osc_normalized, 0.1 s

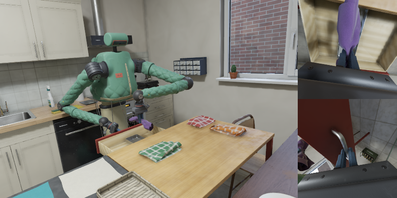R 283 -152 48, 73 45 -52, -57 -2 -82, 10. L 508 -100 204, 0 0 -100, -5 -100 0, 10. Base. Camera 1664 -899 707, -77 60 -23, 63 78 -8

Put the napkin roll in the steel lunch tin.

[0.000, 0.000, 0.000, 0.000, 0.000, 0.000, 1.00, -0.028, -0.018, -0.025, 0.004, 0.003, 0.024, 0.85, 0.000, 0.000, 0.000]
